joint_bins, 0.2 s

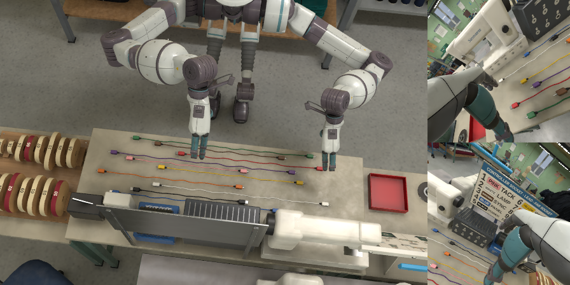R joints 147 26 -73 83 74 -98 54, 828 -33 418, 0 0 -100, 100 0 0, 119, tips 21 -14 152, 30 130 154, 6 130 155. L joints 89 68 -29 116 59 -98 33, 695 449 145, -8 15 -99, -99 -11 7, 119, tips 21 14 152, 30 -130 154, 6 -130 154. Torso joints 274. Base. Camera 1466 73 1757, -42 -4 -91, -13 99 1

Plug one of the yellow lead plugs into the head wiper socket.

128 128 128 128 128 128 128 255 128 128 128 128 128 128 128 128 128 146 126 107 129 124 127 130 255 128 128 128 128 128 128 128 128 128 127 128 128 128
